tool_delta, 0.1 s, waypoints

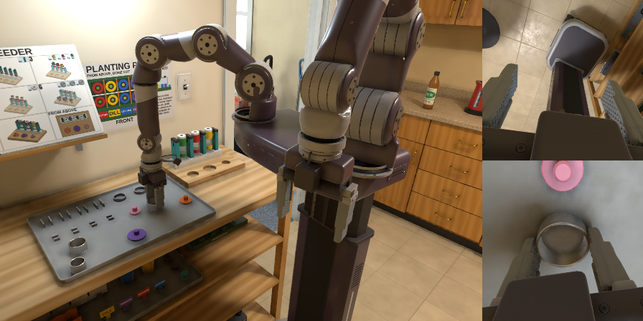R -280 621 987, 0 100 0, -67 0 74, 55. L 126 324 464, 1 100 0, -79 0 61, 94. Base. Camera 1538, 1 42 91, 100 -3 0

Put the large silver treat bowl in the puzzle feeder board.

R486501480500500499490 L499500500500500500500 B500500500
